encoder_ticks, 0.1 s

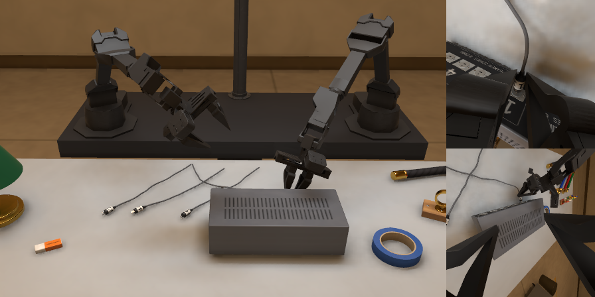R joints 29 39 47 42 80 20, 504 -74 1029, -13 69 -72, -6 72 70, 66. L joints 40 30 97 8 27 34, 462 120 829, 31 -33 -89, 5 94 -34, 13. Camera 1416 -50 1516, -87 -1 -50, -1 100 0
2374,2494,2583,2530,2960,2277,66,2500,2388,3152,2134,2350,2438,13

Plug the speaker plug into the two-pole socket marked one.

2374,2494,2583,2530,2960,2277,66,2493,2389,3149,2169,2357,2392,8
